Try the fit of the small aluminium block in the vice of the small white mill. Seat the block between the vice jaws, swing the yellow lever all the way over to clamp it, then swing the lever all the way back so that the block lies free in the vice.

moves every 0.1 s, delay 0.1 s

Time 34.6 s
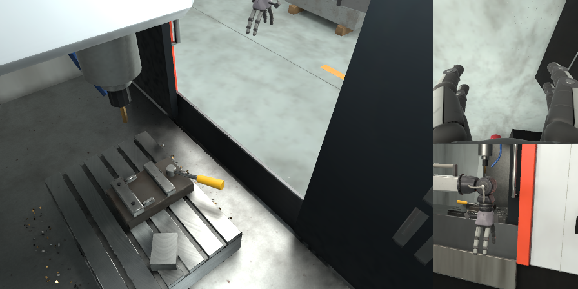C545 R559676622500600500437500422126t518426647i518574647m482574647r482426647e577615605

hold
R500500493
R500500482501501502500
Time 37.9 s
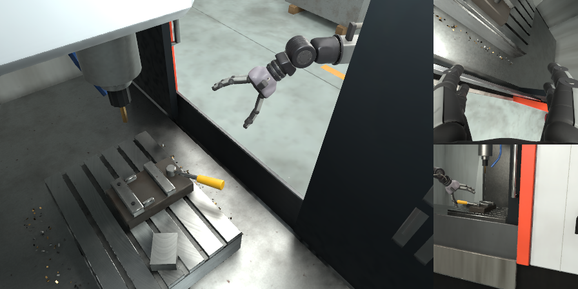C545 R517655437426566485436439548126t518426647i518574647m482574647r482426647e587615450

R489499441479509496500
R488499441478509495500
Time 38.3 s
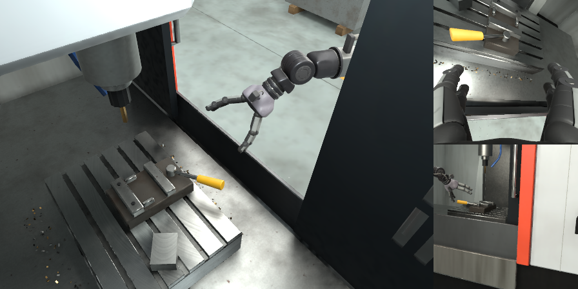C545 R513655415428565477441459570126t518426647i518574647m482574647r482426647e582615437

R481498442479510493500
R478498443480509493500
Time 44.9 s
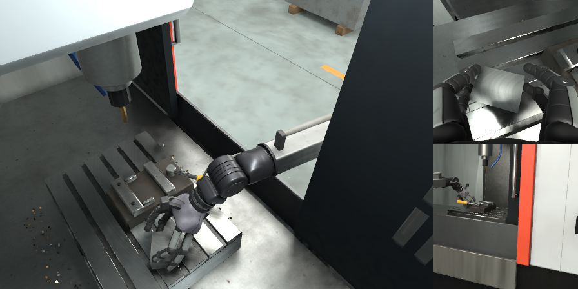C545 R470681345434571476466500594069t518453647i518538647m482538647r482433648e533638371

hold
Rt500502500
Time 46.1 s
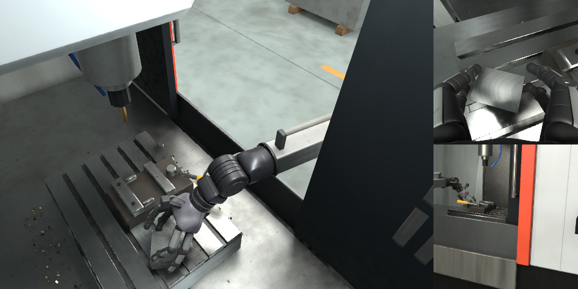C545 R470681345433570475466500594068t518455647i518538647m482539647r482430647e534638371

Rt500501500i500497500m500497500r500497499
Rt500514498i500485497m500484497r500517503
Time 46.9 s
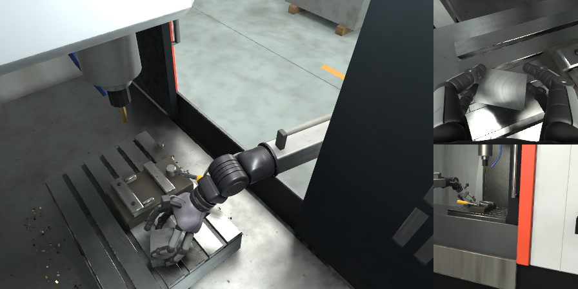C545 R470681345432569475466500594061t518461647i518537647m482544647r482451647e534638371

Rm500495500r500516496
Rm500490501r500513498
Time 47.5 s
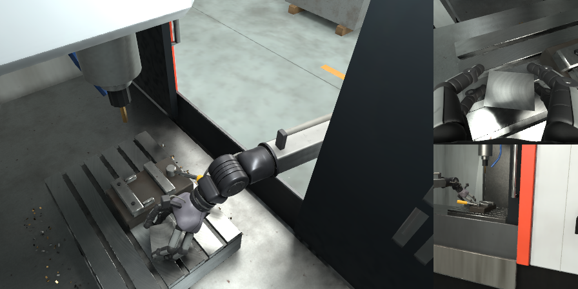C545 R470680345432569475466500594066t518459647i518541647m482553646r482461644e534638371

R501477500m500479499e501478500
R501479500m500488499r500504501e500479500
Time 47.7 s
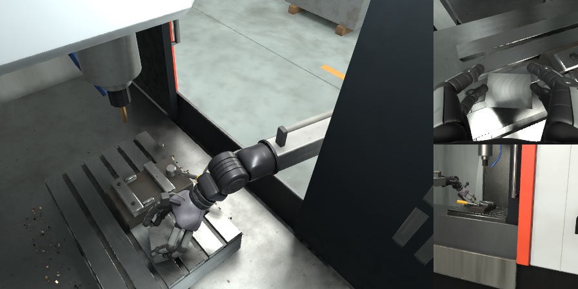C545 R470675345432569475466500594066t518459647i518541647m482539647r482468645e534632371

R500486500m500502500r500492502e500485500
Rm500507501r500489502
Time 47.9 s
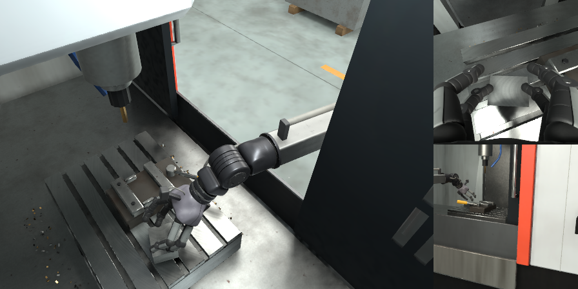C545 R470672345432569475466500594066t518459647i518541647m482533646r482470645e534629371

Rm500508501r500491501
Rr500495500
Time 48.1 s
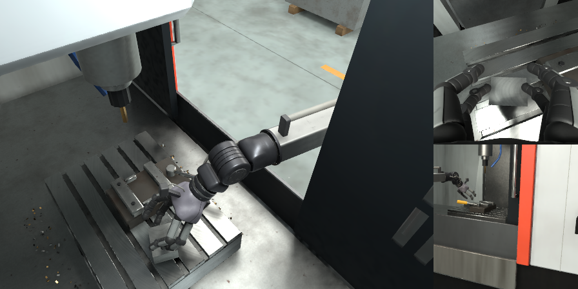C545 R470670345432569475466500594066t518459647i518541647m482536646r482464647e534628371

hold
hold
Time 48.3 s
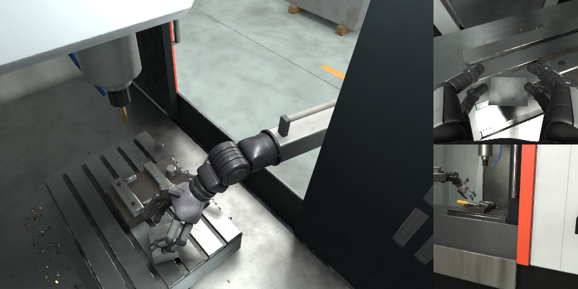C545 R470671345432569475466500594066t518459647i518541647m482540647r482459647e534628371

R499501503500502499500t500496500i500503500m500504500r500496500
R498503505501503498500t500491500i500509500m500510500r500491500
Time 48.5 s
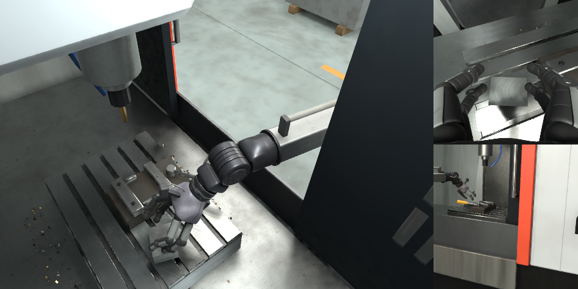C545 R470671346432570476467500594067t518459647i518541647m482541647r482459647e534628372

R499502504t500486500i500514500m500515500r500486500
Rt500485500i500515500m500515500r500485500
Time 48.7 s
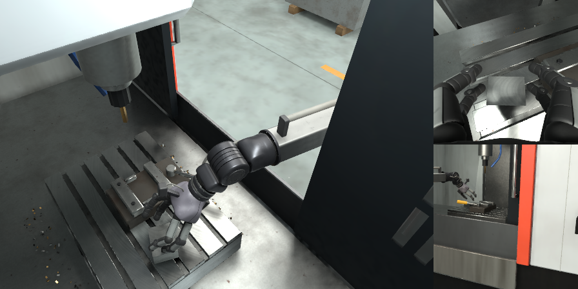C545 R470671346433571478468500595081t518451647i518548647m482549647r482452647e533628371

Rt500490500
hold
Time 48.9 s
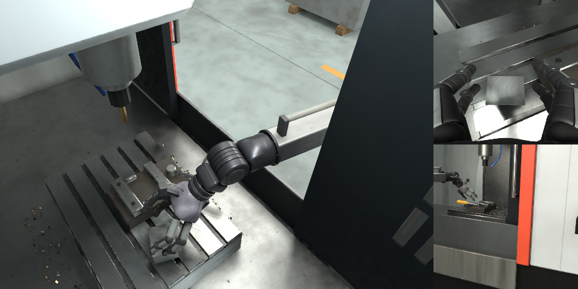C545 R470671347433571478468500595098t518442647i518557647m482557647r482443647e533628372

hold
hold
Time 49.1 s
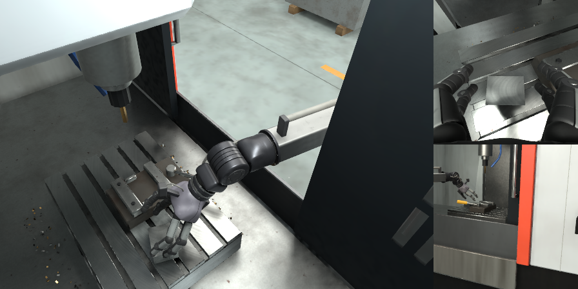C545 R470671347433571478468500595101t518441647i518558647m482558647r482442647e533628372

hold
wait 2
R500505500e500505500
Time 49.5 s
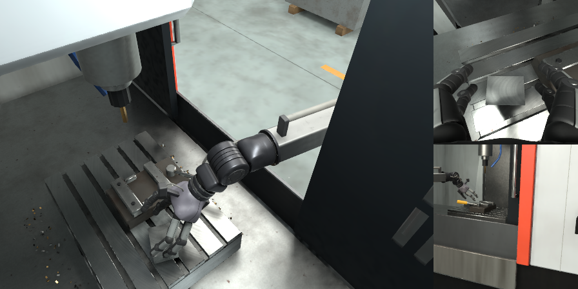C545 R470671347433571478468500595101t518441647i518558647m482558647r482442647e533628372

R500513500e500513500
R500520500e500519500
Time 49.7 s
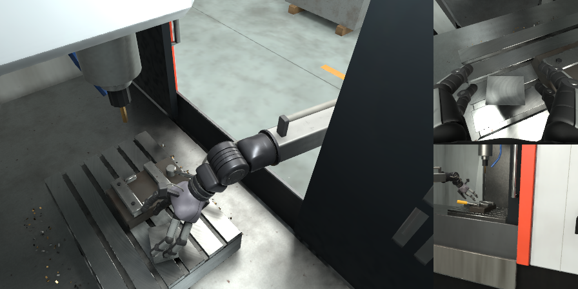C545 R470673347433571478468500595101t518441647i518558647m482558647r482442647e533630372

R500522500e500521500
R500518500e500519500
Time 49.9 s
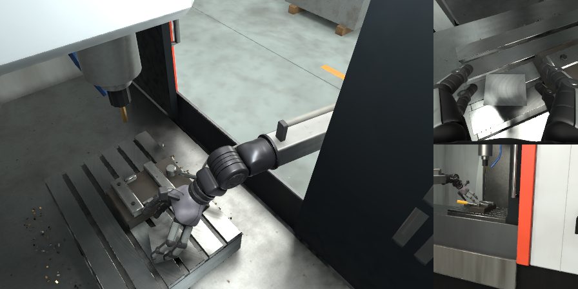C545 R470676347433571478468500595101t518441647i518558647m482558647r482442647e533633372

R500510500e500510500
hold
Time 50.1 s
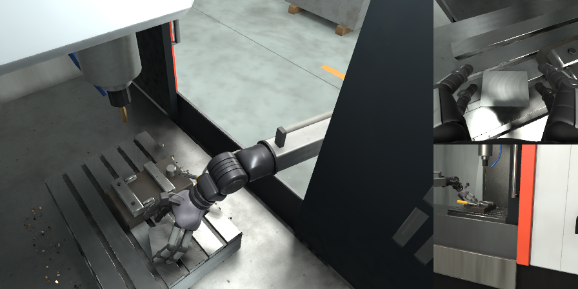C545 R470681347433571478468500595101t518441647i518558647m482558647r482442647e533638372

hold
R501499500t500502500i500499500
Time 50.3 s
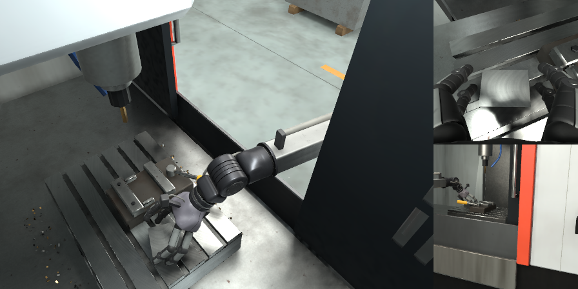C545 R470681347433571478468500595101t518441647i518558647m482558647r482442647e533638372

Rt500508500i500494500m500494500r500506500
Rt500513500i500488500m500489500r500511500
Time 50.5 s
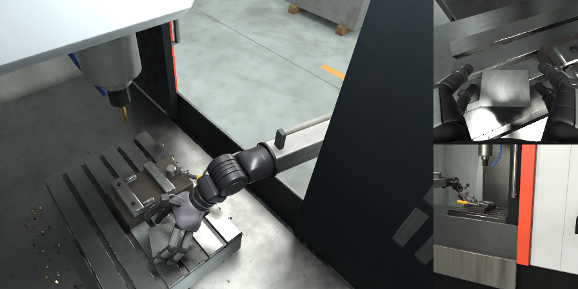C545 R470681347433571478468500595100t518442647i518558647m482558647r482442647e534638372

Ri500488500r500511500
Ri500488500m500489500r500511500
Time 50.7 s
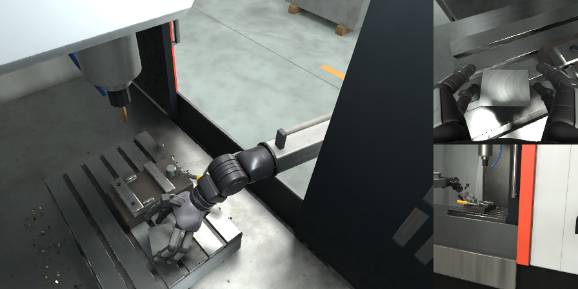C545 R470681347433571478468500595089t518448647i518553647m482554647r482446647e534638372

Rt500503500i500495500m500490500r500510500
Rt500503500i500495500m500496500r500499500
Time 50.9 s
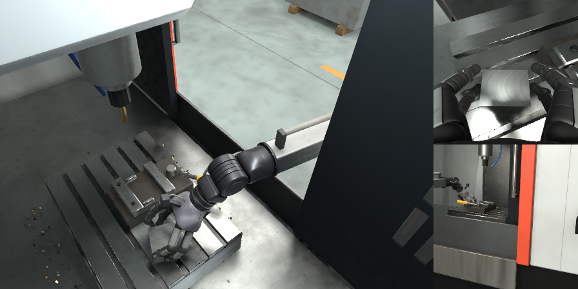C545 R470681347433571478468500595074t518454647i518545647m482547647r482453647e534638372

R499500500t500505500i500496500m500501500
Rt500497500i500495500m500495500r500505500
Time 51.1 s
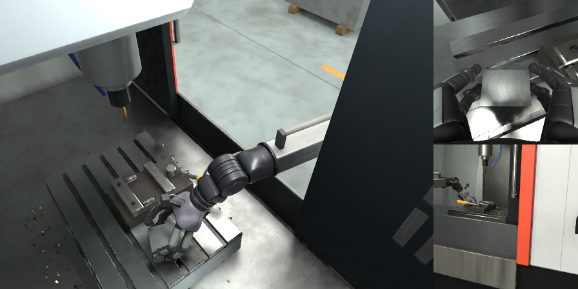C545 R470681347433571478468500595071t518456647i518543647m482546647r482452647e534638372

Rt500505500i500483498m500482498r500520498
Rt500515498i500471493m500467494r500534494
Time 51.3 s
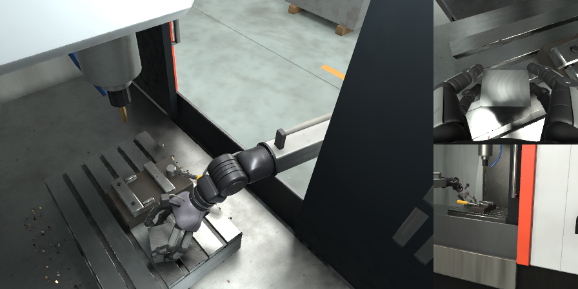C545 R470681347433571478468500595068t518456647i518540647m482546647r482453647e533638371

Rt500524496i500465489m500459490r500543490
Rt500516497i500478493m500463492r500538492
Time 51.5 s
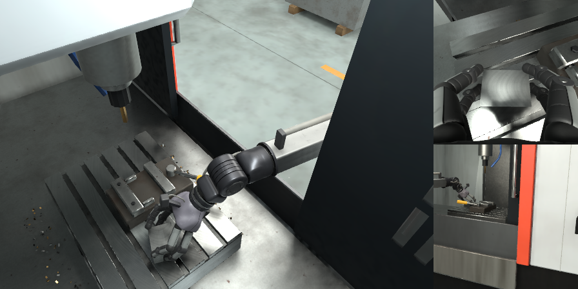C545 R470681347433571478468500595040t518466646i518522643m482544647r482454646e533638371

Rt500490501i500524505m500495500r500507500
Rm500494500r500507500
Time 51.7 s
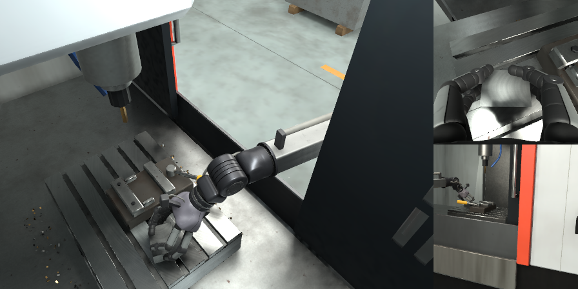C545 R470681347433571478468500595015t518477644i518507638m482544647r482455647e533638371

Rm500493500r500509500
Rm500491499r500510499
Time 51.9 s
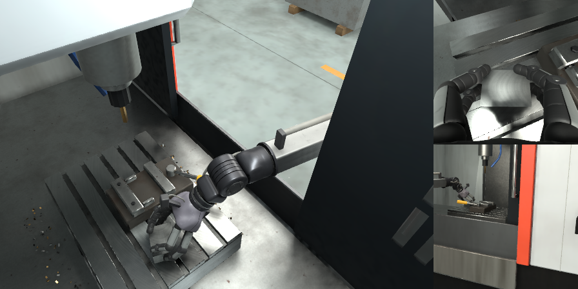C545 R470681347433571478468500595054t518463646i518533646m482546647r482454647e533638371

Rm500489499r500512499
R500499500m500488499r500513499
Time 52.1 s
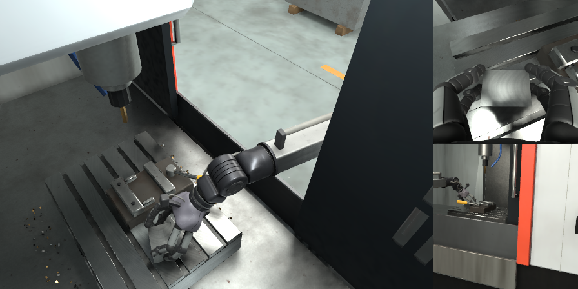C545 R470681347433571478468500595063t518460646i518539646m482546647r482454647e533638371

R500495500m500487499r500514499e500495500
R500486500m500486499r500515499e500487500
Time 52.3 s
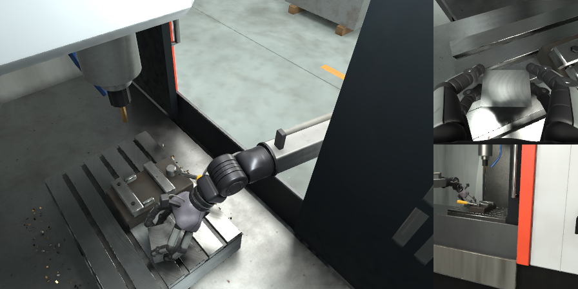C545 R470681347433571478468500595064t518460646i518540646m482546647r482454647e533637371

R501478500m500485499r500516499e501480500
R501476500m500484499r500517499e501477500
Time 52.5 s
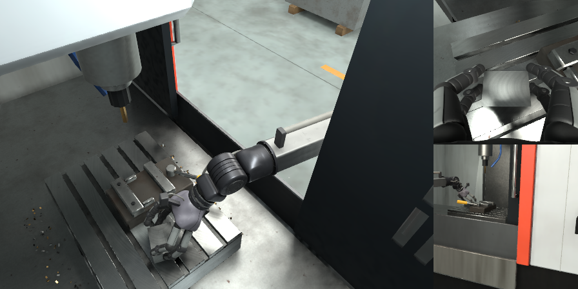C545 R470679346433571478468500595064t518460646i518540646m482546647r482454647e533635371

R500481500m500496500r500503500e500481500
R500489500m500505501r500494501e500489500
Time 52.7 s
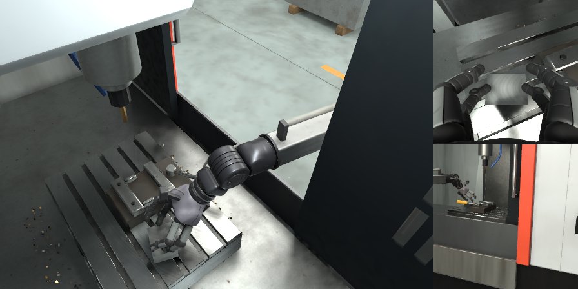C545 R470672347433571478468500595064t518460646i518540646m482532646r482469646e533628371

Rm500508501r500491501
hold
